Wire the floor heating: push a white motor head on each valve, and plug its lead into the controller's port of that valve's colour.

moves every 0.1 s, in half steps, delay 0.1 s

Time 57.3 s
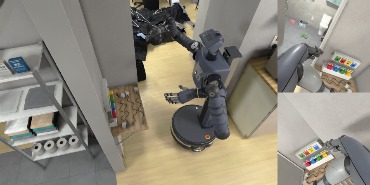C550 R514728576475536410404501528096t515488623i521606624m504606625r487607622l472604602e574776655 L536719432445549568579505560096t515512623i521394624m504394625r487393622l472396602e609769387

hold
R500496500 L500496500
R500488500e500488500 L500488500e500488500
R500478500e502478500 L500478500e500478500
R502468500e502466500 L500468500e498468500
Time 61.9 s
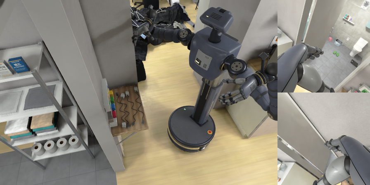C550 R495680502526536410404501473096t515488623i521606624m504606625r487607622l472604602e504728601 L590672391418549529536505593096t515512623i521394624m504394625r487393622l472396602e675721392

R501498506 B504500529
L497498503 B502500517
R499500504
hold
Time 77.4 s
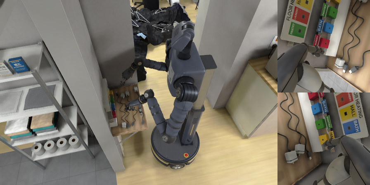C550 R453802535473593526431500427096t515490623i524602625m506604625r490540566l479539560e547793561 L469802452485592465592500461096t515510624i524398625m506396625r490460566l479461560e529787391

Rt500514501i500487500m500488500 L467526498485486497500t500485501i500513500m500512500
Rt500512500i500489500m500488500 L453536496481480497500t500488500i500512500m500512500
Rt500512500i500488500m500488500 L444546496477478496500t500487500i500512500m500512500
Rt500513500i500487500m500488500 L442552494473476497500t500487500i500513500m500512500
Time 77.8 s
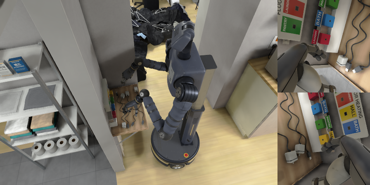C550 R453802535473593526431500427064t515507624i524584625m506588625r490540566l479539560e547793561 L460810450493587451596493475064t515493624i524416625m506413625r490460566l479461560e523788400

Rt500512500i500495500m500488500 L442558494473474497500t500489500i500505500m500512500
Rt500504500i500495500m500495500 L446562493473474497500t500496500i500504500m500505500
Rt500502500m500495500 L455560496475478496500t500498500m500505500
Rt500501500i500498500m500498500 L463556496477480498500t500499500m500502500
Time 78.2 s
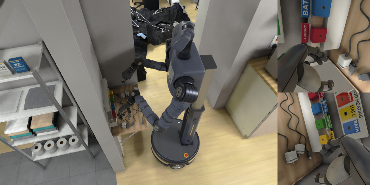C550 R453802535473593526431500427046t515516624i524576625m506578625r490540566l479539560e547793561 L449823449508575434599486496046t515484624i524424625m506423625r490460566l479461560e515787413

Rt501514498i499494499m500492498r500500498l500500498 L477544498484484499500t501488498i499507499m500507498r500500498l500499498
Rt500503500i500498500m500498500r499500500l500500499 L489530498490490500500t500497500i500502500m500502500r500501500l500499500
Rt501512498i499494499m500494499r500500498l500500498 L496514499t500501500i500499500m501498500r500500501
Rt499495501i500503501m500503501r500500501l501500501 L496504501m501495501l500500501
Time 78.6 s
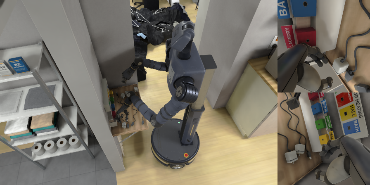C550 R453802535472593526431500427033t516524624i523572625m506572625r490540565l478539559e547793561 L446829448514568428599486506037t515479624i524427625m506428625r490460566l478460559e513786421

Ri500503500
Lt500501500m501496501
Lm501496501
hold
Lm500496500
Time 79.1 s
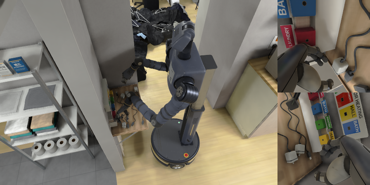C550 R453802535472592526431500427040t515519625i523575625m506575625r490540566l479539560e547793561 L446829448513569428599487506042t515482624i524425625m506425626r490460566l478461560e513786420

R496502501
hold
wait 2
L494508501
L494518503
